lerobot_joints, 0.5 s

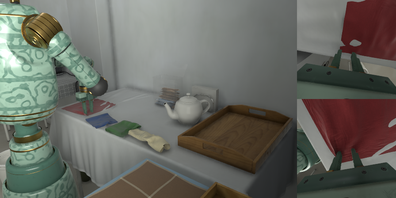R joints 42 7 -74 91 74 -114 22, 348 19 13, 0 0 -100, 100 -1 0, 30. L joints 54 33 -64 78 87 -99 -21, 511 230 40, 1 -1 -100, -100 0 -1, 30. Torso joints 347. Base. Camera -334 -1142 495, 68 66 -31, 69 -72 -5
{"right_j1.pos": 42.2, "right_j2.pos": 7.4, "right_j3.pos": -74.5, "right_j4.pos": 90.5, "right_j5.pos": 74.4, "right_j6.pos": -114.5, "right_j7.pos": 21.8, "right_grip.pos": 28, "left_j1.pos": 54.3, "left_j2.pos": 33.2, "left_j3.pos": -64.3, "left_j4.pos": 78.0, "left_j5.pos": 86.9, "left_j6.pos": -98.9, "left_j7.pos": -20.8, "left_grip.pos": 27, "t1.pos": 346.7, "forward.pos": 0.0, "left.pos": 0.0, "turn_left.pos": 0.0}

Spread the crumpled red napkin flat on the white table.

{"right_j1.pos": 39.5, "right_j2.pos": 8.9, "right_j3.pos": -77.1, "right_j4.pos": 97.0, "right_j5.pos": 73.9, "right_j6.pos": -117.2, "right_j7.pos": 28.0, "right_grip.pos": 28, "left_j1.pos": 54.3, "left_j2.pos": 33.2, "left_j3.pos": -64.3, "left_j4.pos": 78.0, "left_j5.pos": 86.9, "left_j6.pos": -98.9, "left_j7.pos": -20.8, "left_grip.pos": 27, "t1.pos": 346.6, "forward.pos": 0.0, "left.pos": 0.1, "turn_left.pos": 0.0}
